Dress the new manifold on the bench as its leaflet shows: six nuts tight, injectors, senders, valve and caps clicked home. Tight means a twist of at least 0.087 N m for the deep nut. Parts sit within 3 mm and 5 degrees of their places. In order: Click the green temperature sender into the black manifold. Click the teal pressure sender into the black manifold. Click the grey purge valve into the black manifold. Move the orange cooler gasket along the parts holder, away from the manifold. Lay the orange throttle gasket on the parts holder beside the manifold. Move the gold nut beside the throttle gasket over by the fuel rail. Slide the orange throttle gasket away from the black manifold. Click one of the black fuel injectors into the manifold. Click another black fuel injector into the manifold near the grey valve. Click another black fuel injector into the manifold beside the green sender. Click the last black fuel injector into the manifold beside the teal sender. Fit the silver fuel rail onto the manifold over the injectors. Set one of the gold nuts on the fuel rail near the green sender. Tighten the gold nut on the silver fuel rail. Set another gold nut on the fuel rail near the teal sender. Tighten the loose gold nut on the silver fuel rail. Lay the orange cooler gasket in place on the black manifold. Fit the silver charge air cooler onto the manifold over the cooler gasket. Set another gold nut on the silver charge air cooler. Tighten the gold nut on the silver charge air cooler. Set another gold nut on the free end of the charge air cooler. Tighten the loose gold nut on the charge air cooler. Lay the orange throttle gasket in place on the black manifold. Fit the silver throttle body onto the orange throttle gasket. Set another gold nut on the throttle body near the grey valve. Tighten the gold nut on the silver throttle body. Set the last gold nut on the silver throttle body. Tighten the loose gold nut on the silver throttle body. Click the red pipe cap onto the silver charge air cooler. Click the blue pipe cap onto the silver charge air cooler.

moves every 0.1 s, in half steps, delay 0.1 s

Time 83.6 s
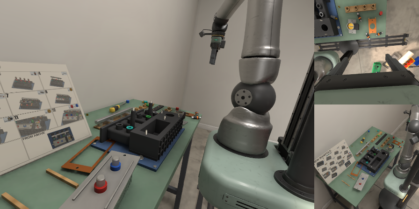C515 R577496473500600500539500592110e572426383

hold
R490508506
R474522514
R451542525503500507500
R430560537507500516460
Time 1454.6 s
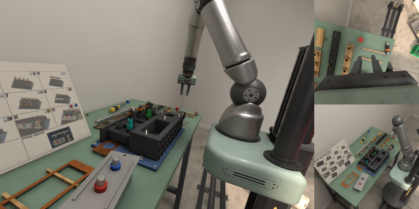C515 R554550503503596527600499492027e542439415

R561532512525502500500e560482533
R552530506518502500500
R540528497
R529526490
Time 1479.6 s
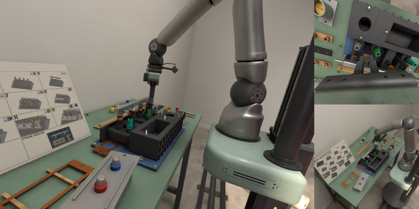C515 R498546423499600500507500400015e561428394

R500500502502394500500
R500500500502390500500
R500500498500388500500
R500500500500388500500
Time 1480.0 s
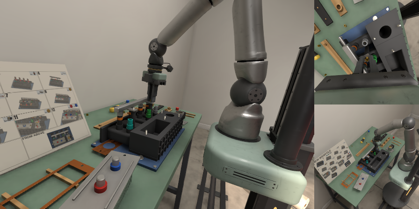C515 R498546423499600500576501436015e562428395

R500500500500388500500
R500500500500390500500
R500500500500390498500
R500500500500390498500
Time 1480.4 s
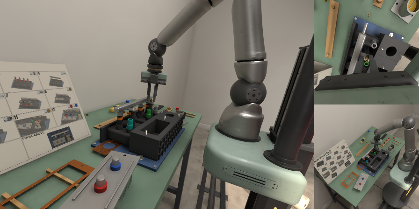C515 R498546423499600499599501514015e562428397

R500500500500388500500
R500500500500388500500
R500500500500388500500
R498500500500390500500
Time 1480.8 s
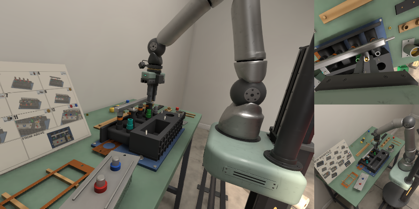C515 R498546423501600499555500584015e562428399

R500500500500390500500
R500500500500388500500
R500500500500388500500
R500500500500390500500
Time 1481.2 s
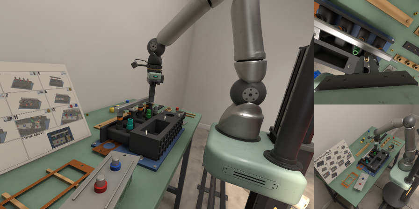C515 R498546423501600500474500597015e562428400

R500500500500390500500
R500500500500388500500
R500500500500388500500
R500500500500390500500
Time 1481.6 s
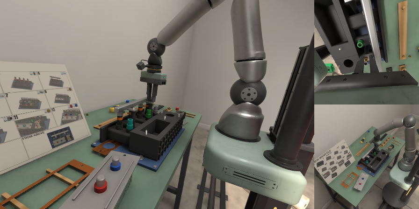C515 R498546423501600501411500545015e563428401

R500500500500392500500e503500497
R500500500500406500500
R500500500500428500485
R501500502500460502500
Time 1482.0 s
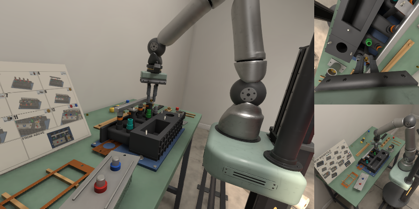C515 R498546423500600501404500472015e563428401

R500500500500486502500
hold
hold
hold
R500500500500538500500
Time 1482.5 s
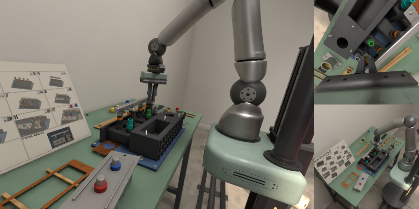C515 R498546423500600501408500461009e564428402

R500500500500576500500
R498500500500596500500
R498500500500606500500
R498500500500610500500
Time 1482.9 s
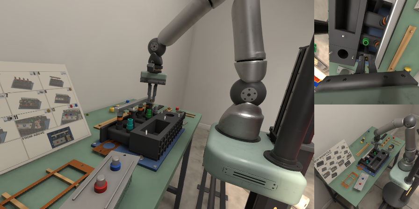C515 R499546423500600501402500518009e563428401

R498500500500612500500
R498500500500612500500
R498500500500612502500
R498500500500612502500
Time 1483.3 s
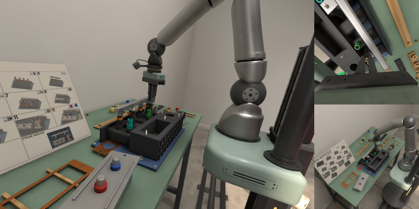C515 R499546423501600501448500585009e562428400

R498500501500612502500
R498500501500610500500
R498500501500610500500
R498502501500610502500
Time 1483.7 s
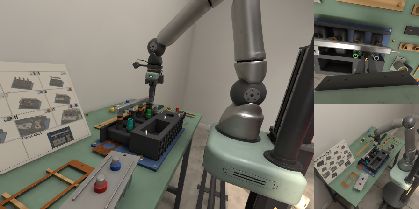C515 R499546422501600499529500596009e562428399

R498502501500612502500
R498502501500612500500
R497502503500612500500
R497502503500612500500
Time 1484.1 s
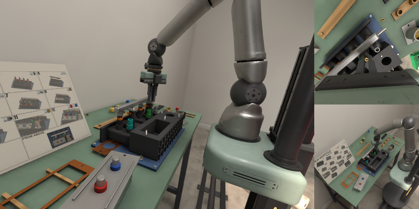C515 R499546422500600499591500542009e562428397

R499502504500610500500
R499502504502610500500
R499502504502612500500
R500502502500612500500
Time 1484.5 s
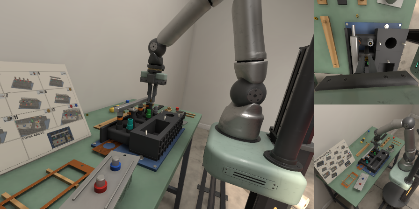C515 R498546422499600499592500460009e561428396

R500502502500612500500
R500502502500612500500
R501502502500608500500
R501502502500592500500
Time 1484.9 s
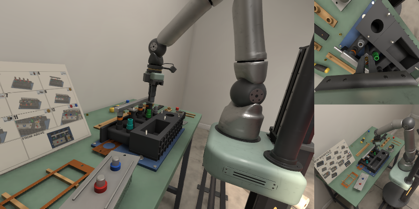C515 R498546422499600500531500405009e561428394

R501502502500572500510
R502502500500542500506
R500500500
R500500500500502500500
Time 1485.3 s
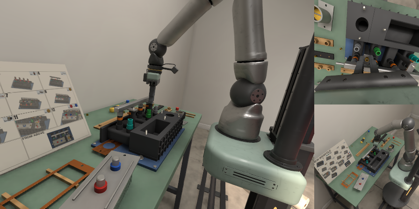C515 R499547423499600500488500401015e561428393

R500500500500494500500
R500500500500460500500
R500500500500422500500
R500500500500400500500
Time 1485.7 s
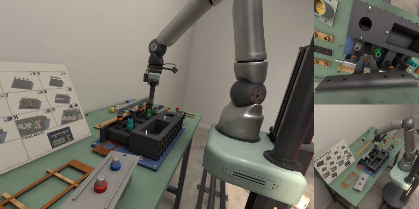C515 R499546423499600500508500400015e561428393

R500500500500388500500
R500500500500384500500
R500500500500382500500
R500500500500382500500
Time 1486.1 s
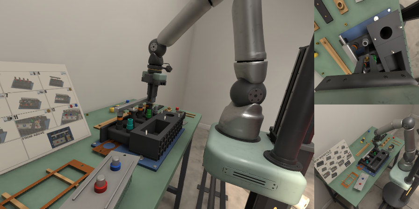C515 R499546423499600499580500440015e561428395

R500500500500382500500
R500500500500384500500
R500500500500384500500
R500500502500382500500
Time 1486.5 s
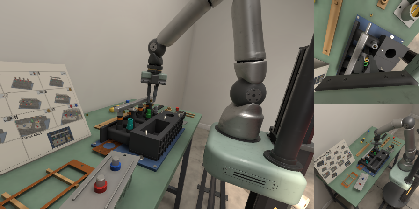C515 R499546423500600499597500524015e561428397

R500500500500382500500
R500500500500382500500
R500500500500382500500
R500500500500384500500
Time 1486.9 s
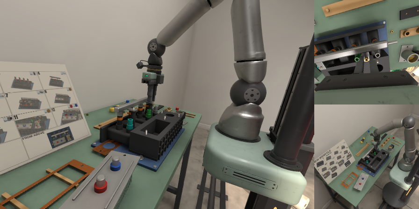C515 R499546423501600499542500591015e562428399

R500500500500384500500
R500500500500382500500
R498500500500386500500
R500500500500402500500
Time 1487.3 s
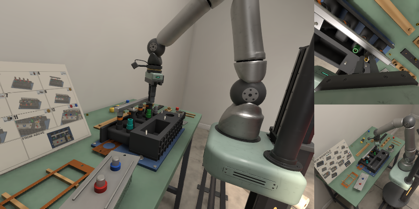C515 R498546423501600500456501590015e562428400

R500500500500422500485
R500500500500456502500
hold
hold
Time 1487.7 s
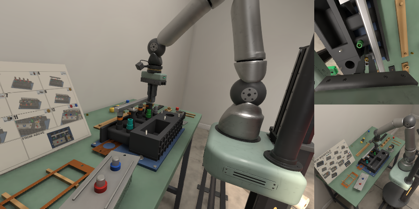C515 R499546423501600500420500560009e563428401

R498500501500508500500
R498500501500540500500
R498500501500576500500
R498500501502602500500
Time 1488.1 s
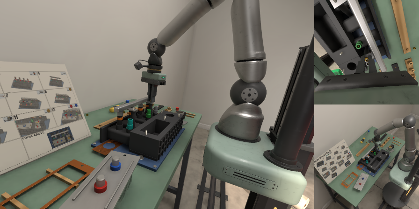C515 R499546423501600500434501575009e563428401

R498500501500616500500
R498500501500618500500
R500500502500618500500
R500500502500620500500
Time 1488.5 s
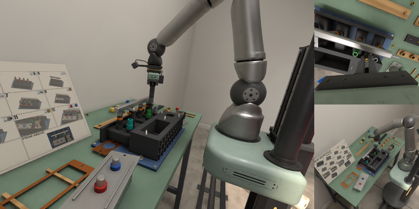C515 R499546423501600499512501599009e562428400

R500500502500620500500
R500500502500620500500
R500500502500620500500
R500500502500620500500
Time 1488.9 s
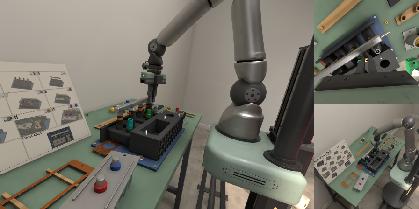C515 R499547423500600499585501553009e562428398

R500500502500620500500
R500500502500618500500e495500485
R500500502500618500500
R500500502500618500500
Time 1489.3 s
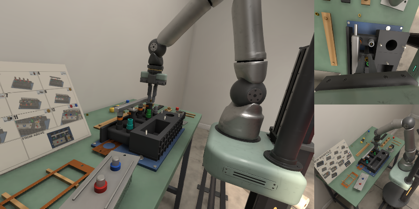C515 R499547423499600499594500467009e561428396

R500500502500618500500
R500500502500618500500
R500500502500614500500
R500500502500598500500
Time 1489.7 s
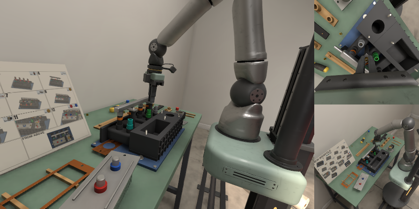C515 R499547423499600500534500406009e561428394

R500500502500576500510
R500500502500544500506
hold
hold
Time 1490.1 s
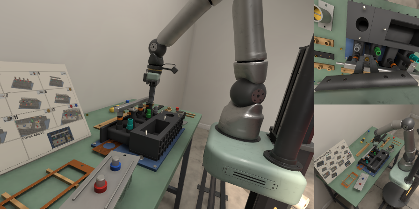C515 R498547423499600501487500401015e560428392

hold
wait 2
R500498498500460500500
R502498499500420500500
R502498500500398500500
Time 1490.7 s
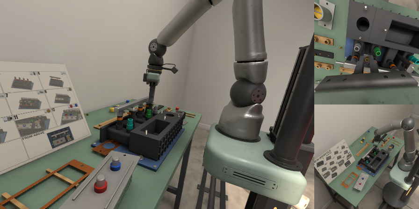C515 R498546423499600500499500400015e561428393

R500500500500388500500
R500500500500384500500
R500500500500382500500
R500500502500382500500
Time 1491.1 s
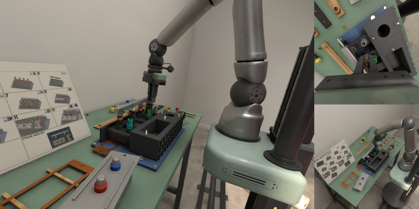C515 R499546423499600499573501431015e562428395

R500500500500382500500
R500500500500384500500
R500500500500384500500
R500500500500382500500
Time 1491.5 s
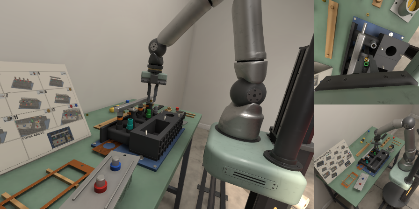C515 R499546423499600499599501513015e562428397

R500500500500382500500
R500500500502384500500
R500500500502384500500
R500500500500382500500
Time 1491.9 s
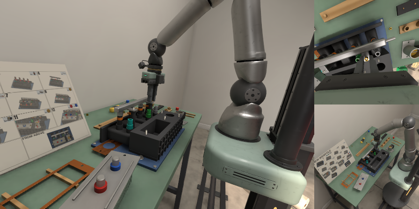C515 R499546423500600499552501585015e562428398

R500500500500382500500
R500500500500382500500
R500500500500386500500
R498500500500402500500
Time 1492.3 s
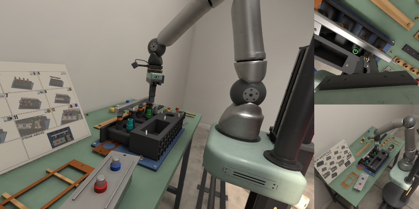C515 R499546423501600500466500594015e563428400

R500500500502424500485
R500500500502456500500
hold
hold
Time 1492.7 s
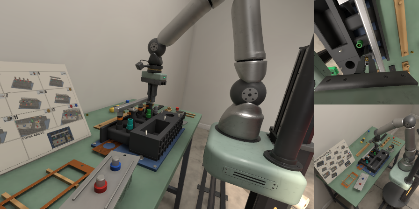C515 R499546423500600501421500561009e563428400

R500500500500508500500
R500500500500540500500
R500500500500576500500
R500500500500600500500
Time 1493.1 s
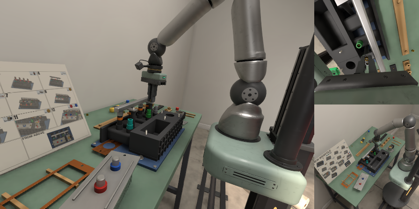C515 R499546423501600501429500570009e563428400

R500500500500612500500
R500500500500616500500
R500500502500618500500
R500500502500618500500
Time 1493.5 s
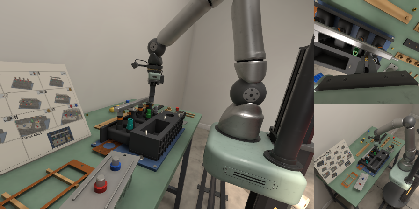C515 R499546423501600500502500600009e562428399

R500500502500618500500
R500500502500618502500
R500500502500616502500
R500500502500616500500
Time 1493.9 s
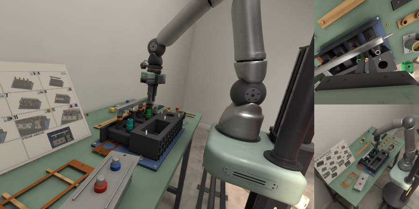C515 R499546422500600499579500561009e562428398

R500500502500618500500
R500502502500618500500
R501502502500618500500
R501502502500618500500
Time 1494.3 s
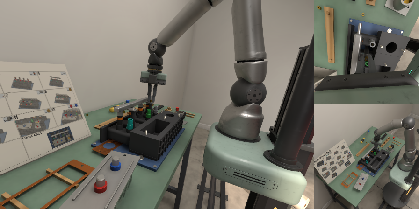C515 R499546422500600499597500478009e561428396

R501502502500618500500
R501502502500618500500
R501502502500614500500
R501502502500598500500
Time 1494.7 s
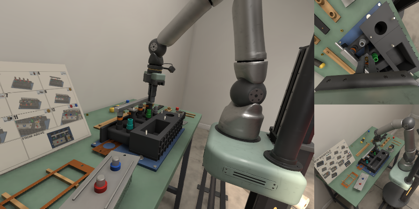C515 R498546422499600500544500410009e561428395

R502500500500576500510
R502500500500544500506
hold
hold
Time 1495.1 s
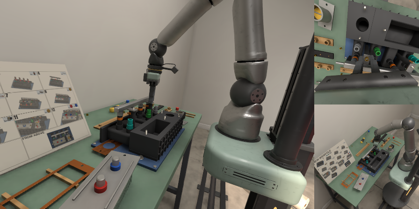C515 R499546423499600500488500401019e561428393

R500502500500492500500
R500500500500460500500
R500500500500424500500
R500500500500400500500
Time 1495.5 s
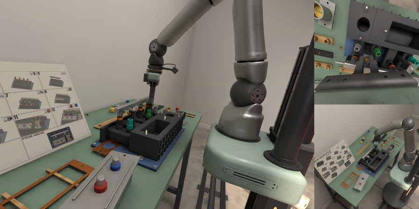C515 R499547423499600500500500400015e561428394

R500500500500388500500
R500500500500384500500
R500500500500382500500
R500500500500382500500
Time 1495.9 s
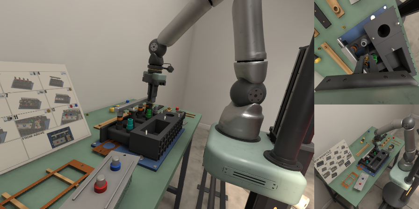C515 R499547423499600499573500431015e561428395

R500500500500382500500
R500500500500382500500
R500500500500384500500
R500500500500384500500
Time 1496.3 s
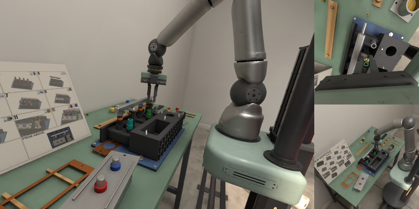C515 R499547423500600499599500514015e562428397

R500500500500382500500
R500500500500382500500
R500500500500382500500
R500500500500382500500
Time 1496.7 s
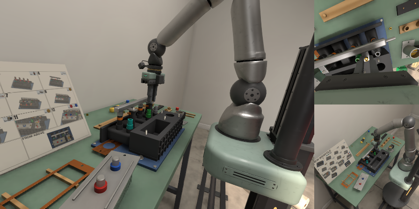C515 R499547423501600499552500585015e562428399

R500500500500384500500
R500500502500384500500
R500500500500386500500
R500500500500402500500
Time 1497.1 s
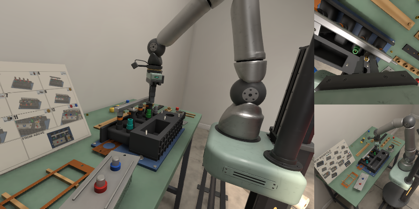C515 R499546423501600500467501594015e562428400

R500500500500424502485
R500500500500456502500
hold
hold
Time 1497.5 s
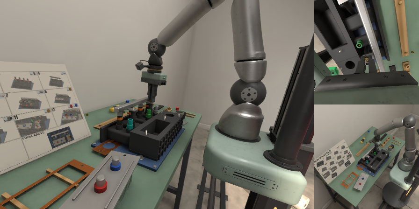C515 R499547423500600500421500561009e563428401

hold
hold
R500500500500540500500
R500500500500580500500
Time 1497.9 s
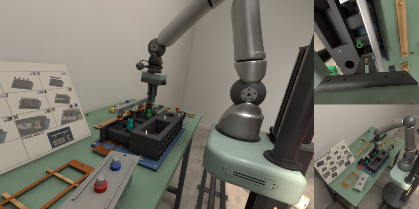C515 R499547423500600500423500564009e563428401

R500500500500602500500
R500500500500612500500
R500500502500616500500e493500488
R500500502500616500500
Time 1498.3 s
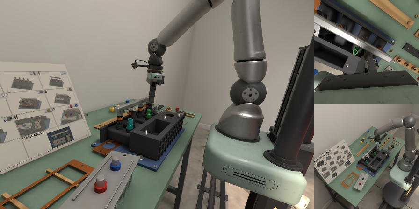C515 R499547423501600500491500600009e563428400

R500500502500618500500
R500500502500618500500
R500500502500618500500
R500500502500618500500
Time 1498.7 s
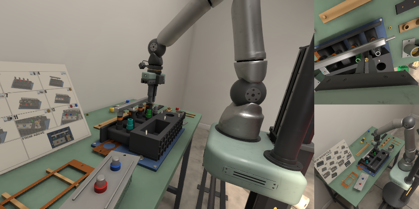C515 R499547422500600499572500570009e562428398

R499500504500616500500
R499500504500616500500
R501500504500618500500
R501500502500618500500
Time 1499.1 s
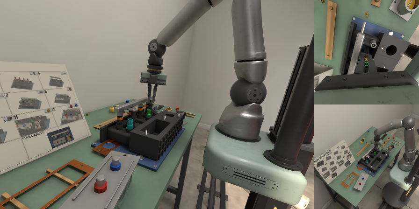C515 R499547422500600499599500489009e561428396

R501500502500618500500
R501500502500618500500
R501500502500618500500
R503500503500614500500
